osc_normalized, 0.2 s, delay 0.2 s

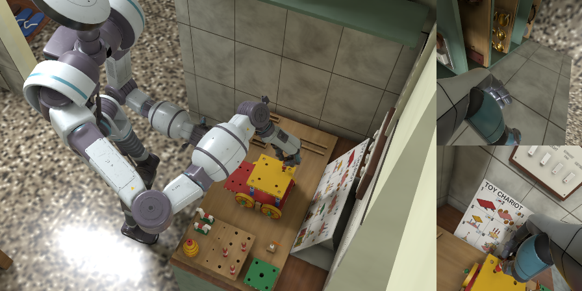R 742 -49 1112, 3 -1 -100, 99 -14 3, 5, tips 22 46 153, 34 70 155, 9 72 154. L 333 276 711, -44 83 -34, -71 -9 70, 56, tips 22 -19 153, 30 -96 155, 6 -96 154. Base. Camera 834 -949 2585, -19 50 -84, 95 31 -3

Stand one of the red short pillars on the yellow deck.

[0.000, 0.000, 0.000, 0.000, 0.000, 0.000, 1.00, 0.000, 0.000, 0.000, 0.000, 0.000, 0.000, 0.000, 0.000, 0.000, 0.000, 0.000, 0.000, 0.000, 0.000, 0.000, 0.06, 0.000, 0.000, 0.000, 0.000, 0.000, 0.000, 0.000, 0.000, 0.000, 0.000, 0.000, 0.000]
